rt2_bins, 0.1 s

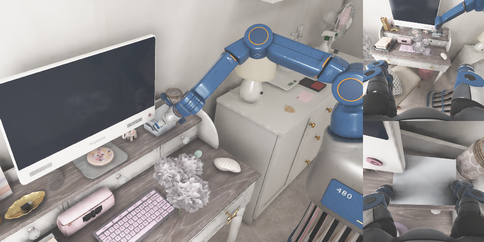R 324 -713 193, -10 -66 -74, -99 -3 17, 106, tips 0 -64 116, 15 58 119, -16 71 116. L 432 55 459, 7 -92 -39, -98 -14 14, 115, tips 0 72 116, 15 -71 117, -15 -71 117. Camera 1056 24 953, -60 -54 -60, -70 71 6

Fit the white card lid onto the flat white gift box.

0 129 127 127 128 128 128 52 128 128 128 127 129 127 128 128 128 128 128 128 128 128 128 0 128 128 128 128 128 128 128 128 128
